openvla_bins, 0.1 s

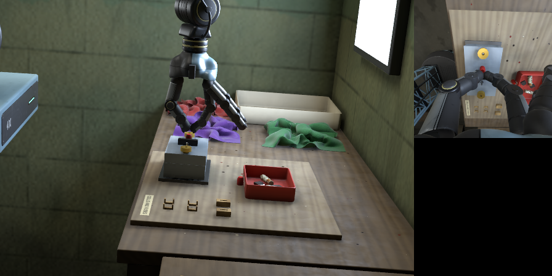R -41 -36 1672, -7 96 26, 100 7 -2, 0, tips 0 -11 176, 30 124 157, 0 10 178, -30 125 157. Camera 1326, 7 -96 -26

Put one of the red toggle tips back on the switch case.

128 129 128 128 128 128 0 128 135 124 128 125 130 128 117 122 128 125 131
